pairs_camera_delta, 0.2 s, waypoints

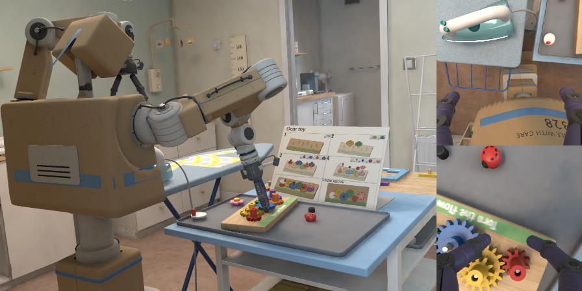R 151 189 1458, 33 94 11, -13 16 -98, 46, tips 0 -32 146, 0 31 147. L -302 -141 1562, 7 99 15, 86 2 -51, 126, tips 0 75 146, 0 -74 147. Base. Camera 489, -7 -99 -15

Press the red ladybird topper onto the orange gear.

R: position x=+53 y=-4 z=+5 rotation rx=+1.3 ry=+2.6 rz=+5.8 grip=+4 thumb thumb_x=+0 thumb_y=-2 thumb_z=+0 index index_x=+0 index_y=+3 index_z=+0 | L: position x=+0 y=+0 z=+0 rotation rx=-0.1 ry=+0.0 rz=+0.1 | base forward=+1 left=+0 turn_left=+0.1
